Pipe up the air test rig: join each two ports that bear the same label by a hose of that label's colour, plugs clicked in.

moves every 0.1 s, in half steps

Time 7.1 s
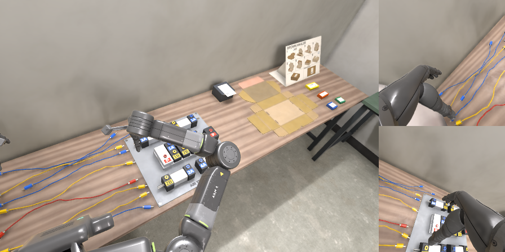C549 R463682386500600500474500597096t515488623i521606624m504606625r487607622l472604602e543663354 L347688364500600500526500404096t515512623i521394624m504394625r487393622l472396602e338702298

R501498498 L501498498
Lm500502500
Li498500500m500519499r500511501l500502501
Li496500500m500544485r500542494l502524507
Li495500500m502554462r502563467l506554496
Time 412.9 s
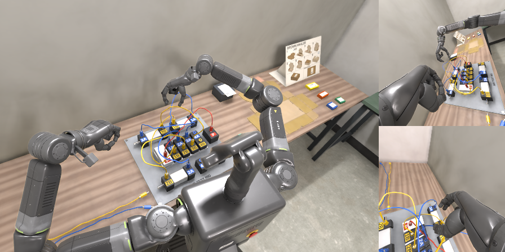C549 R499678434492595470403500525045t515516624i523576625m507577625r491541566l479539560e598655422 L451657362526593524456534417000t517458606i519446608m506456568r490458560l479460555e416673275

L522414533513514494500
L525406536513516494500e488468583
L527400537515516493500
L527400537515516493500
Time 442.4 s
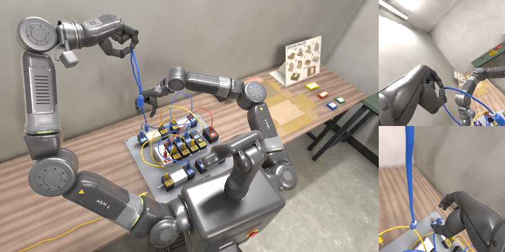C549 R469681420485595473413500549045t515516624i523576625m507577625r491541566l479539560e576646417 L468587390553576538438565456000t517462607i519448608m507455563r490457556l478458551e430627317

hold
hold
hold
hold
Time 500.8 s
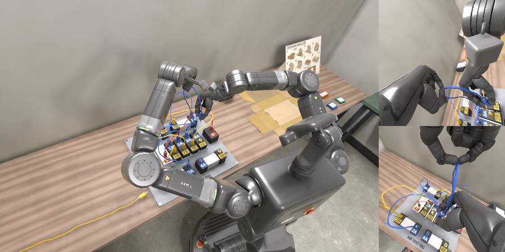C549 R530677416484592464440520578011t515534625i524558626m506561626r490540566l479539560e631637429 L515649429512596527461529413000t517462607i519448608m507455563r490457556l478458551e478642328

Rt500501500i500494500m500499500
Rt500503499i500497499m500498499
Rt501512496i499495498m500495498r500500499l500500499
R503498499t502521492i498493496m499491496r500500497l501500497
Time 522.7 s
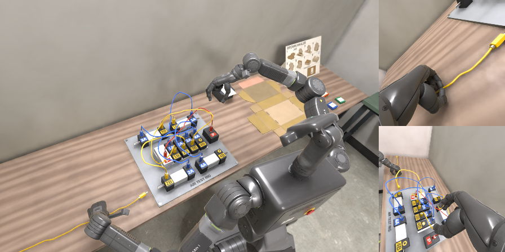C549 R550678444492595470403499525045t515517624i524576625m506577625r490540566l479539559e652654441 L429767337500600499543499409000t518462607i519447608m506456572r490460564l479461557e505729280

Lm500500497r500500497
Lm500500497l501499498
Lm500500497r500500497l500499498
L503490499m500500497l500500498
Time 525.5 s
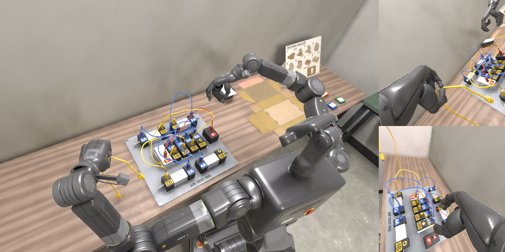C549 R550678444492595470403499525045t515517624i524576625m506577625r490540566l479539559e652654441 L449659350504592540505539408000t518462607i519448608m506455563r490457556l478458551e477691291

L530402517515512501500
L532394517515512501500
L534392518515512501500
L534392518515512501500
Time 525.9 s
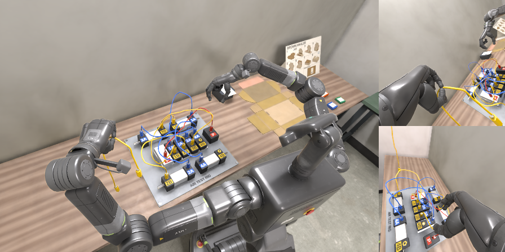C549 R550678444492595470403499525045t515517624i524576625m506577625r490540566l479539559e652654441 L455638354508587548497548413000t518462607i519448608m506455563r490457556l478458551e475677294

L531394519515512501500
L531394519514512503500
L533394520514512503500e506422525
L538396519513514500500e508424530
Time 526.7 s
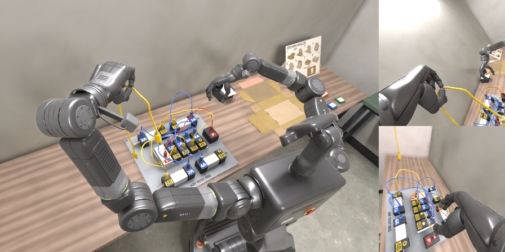C549 R550678444492595470403500525045t515517624i524576625m506577625r490540566l479539559e652654441 L471597365519578559477562425000t518462607i519448608m506455563r490457556l478458551e478646305

L570464548501526503500
L571478550499528502500
L573486551497528501500
L572490548497528501500
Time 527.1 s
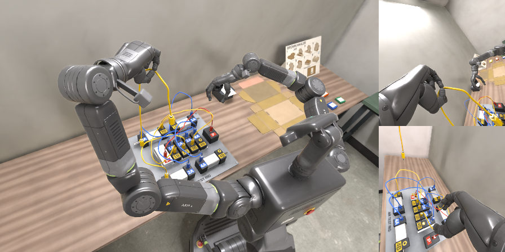C549 R550678444492595470403500525045t515517624i524576625m506577625r490540566l479539559e652654441 L486592376529579554462561431000t518462607i519448608m506455563r490457556l478458551e480639312

L574490549497528501500
R493498495500502500500 L572490548497526501500
R475500487500506500500 L574490549497526501500e510482550
R454502480502512501500 L568492547499526502500
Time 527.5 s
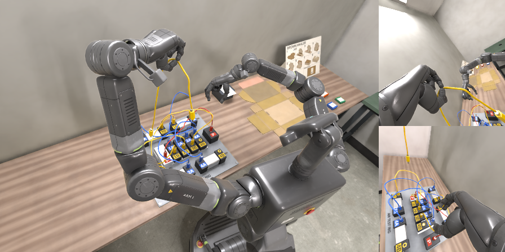C549 R547678443491595470404500527045t515517624i524576625m506577625r490540566l479539559e650653441 L501590386538581546448559438000t518462607i519448608m506455563r490457556l478458551e482635321

R439504475502516501500 L563492543499526502500
R434504471500516500500 L557490537499522502500
R433506468500516500500e443478482 L552492533498518499500
R434504471500518500500 L545492528500516500500
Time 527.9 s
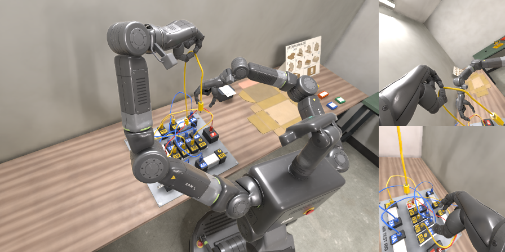C549 R533680437488595471407500537045t515517624i524576625m506577625r490540566l479539559e639650438 L513589395544581538438558447000t518462607i519448608m506455563r490457556l478458551e485631330

R435502473502518501500 L539494522500514500500
R442504473501516503500 L532494517500510500500
R454502480501512503500 L523496512500506500500
R473500486500508500500 L516496508499506502500
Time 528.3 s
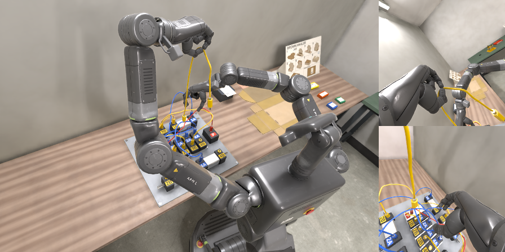C549 R520681432485595473412499548045t515517624i524576625m506577625r490540566l479539559e628647433 L518589399547581534434558452000t518462607i519448608m506455563r490457556l478458551e487629335

hold
L506498500500500500500
hold
hold
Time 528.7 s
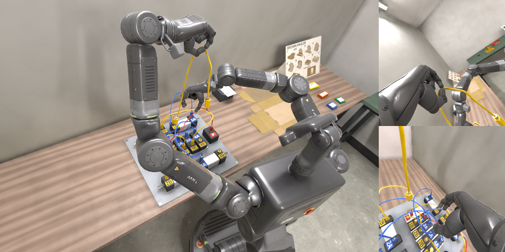C549 R519681432485595473413500549045t515517624i524576625m506577625r490540566l479539559e626647433 L520589400547582534433558453000t518462607i519448608m506455563r490457556l478458551e487628336

hold
L503498497
R503498497 L504498495
hold
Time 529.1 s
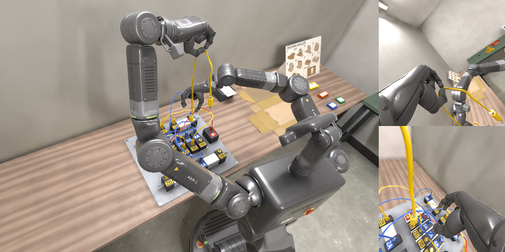C549 R519681431485595473413500549045t515517624i524576625m506577625r490540566l479539559e626647433 L519589400547582534434558453000t518462607i519448608m506455563r490457556l478458551e487629336

hold
L505498498
hold
hold
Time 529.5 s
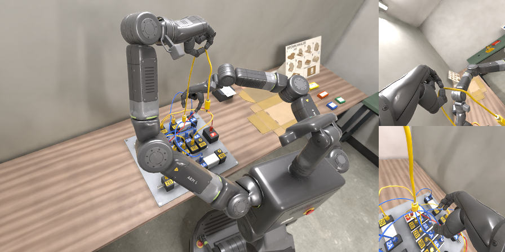C549 R519681431485595473413500549045t515517624i524576625m506577625r490540566l479539559e626647433 L520589399547582534434558453000t518462607i519448608m506455563r490457556l478458551e487629336

hold
hold
hold
hold
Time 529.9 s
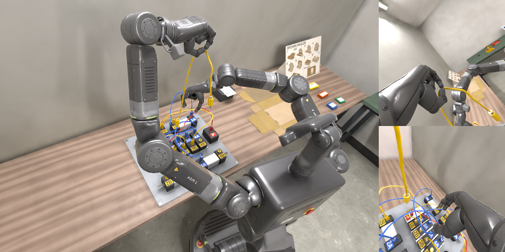C549 R519681431485595473413500549045t515517624i524576625m506577625r490540566l479539559e626647433 L520589399547582534434558453000t518462607i519448608m506455563r490457556l478458551e487629336

hold
hold
hold
hold
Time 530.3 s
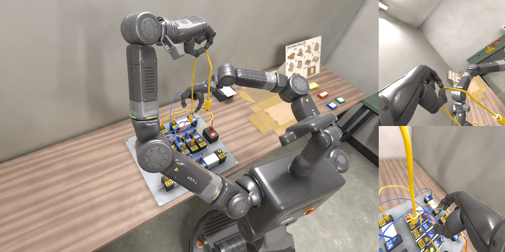C549 R519681431485595473413500549045t515517624i524576625m506577625r490540566l479539559e626647433 L520589399547582534434558453000t518462607i519448608m506455563r490457556l478458551e487629336

hold
hold
hold
hold
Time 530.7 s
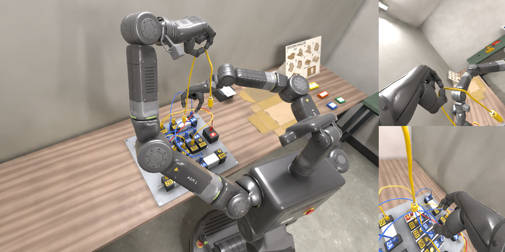C549 R519681431485595473413500549045t515517624i524576625m506577625r490540566l479539559e626647433 L520589399547582534434558453000t518462607i519448608m506455563r490457556l478458551e487629336

hold
hold
hold
hold
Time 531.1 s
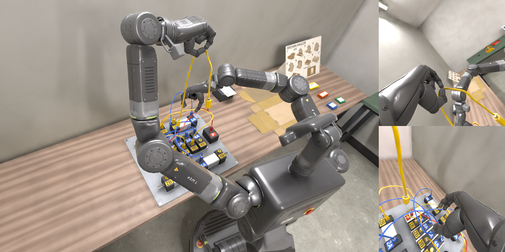C549 R519681431485595473413500549045t515517624i524576625m506577625r490540566l479539559e626647433 L520589399547582534434558453000t518462607i519448608m506455563r490457556l478458551e487629336

hold
hold
hold
hold
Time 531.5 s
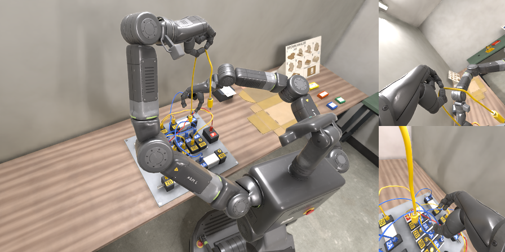C549 R519681431485595473413500549045t515517624i524576625m506577625r490540566l479539559e626647433 L520589399547582534434558453000t518462607i519448608m506455563r490457556l478458551e487629336

hold
hold
hold
hold
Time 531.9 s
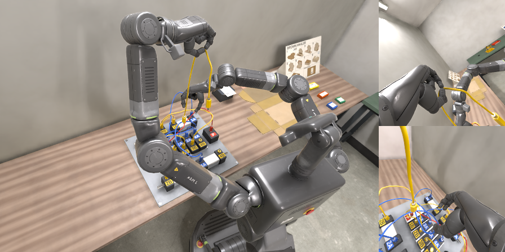C549 R519681431485595473413500549045t515517624i524576625m506577625r490540566l479539559e626647433 L520589399547582534434558453000t518462607i519448608m506455563r490457556l478458551e487629336

hold
hold
hold
hold
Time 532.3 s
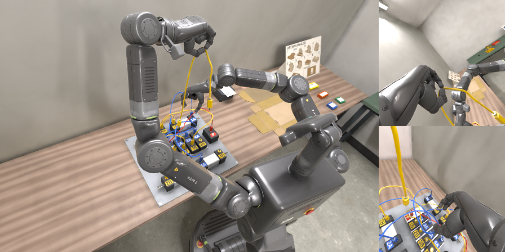C549 R519681431485595473413500549045t515517624i524576625m506577625r490540566l479539559e626647433 L520589399547582534434558453000t518462607i519448608m506455563r490457556l478458551e487629336

hold
hold
hold
hold
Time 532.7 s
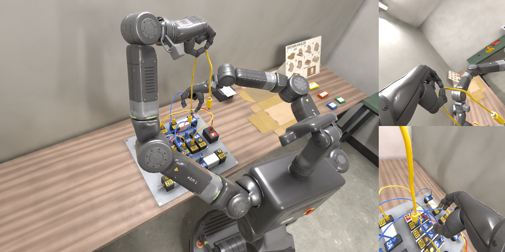C549 R519681431485595473413500549045t515517624i524576625m506577625r490540566l479539559e626647433 L520589399547582534434558453000t518462607i519448608m506455563r490457556l478458551e487629336

hold
hold
hold
hold
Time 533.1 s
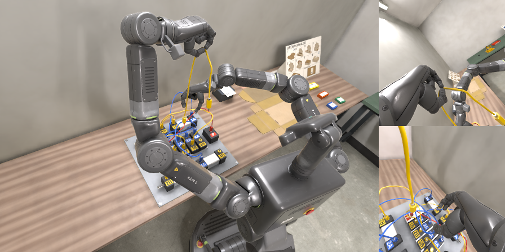C549 R519681431485595473413500549045t515517624i524576625m506577625r490540566l479539559e626647433 L520589399547582534434558453000t518462607i519448608m506455563r490457556l478458551e487629336

hold
hold
hold
hold
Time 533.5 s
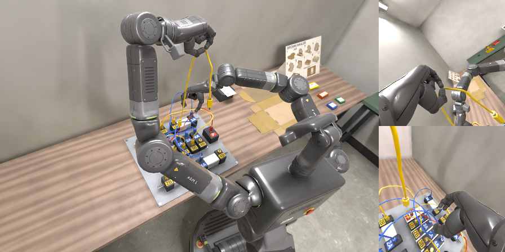C549 R519681431485595473413500549045t515517624i524576625m506577625r490540566l479539559e626647433 L520589399547582534434558453000t518462607i519448608m506455563r490457556l478458551e487629336

hold
hold
hold
hold
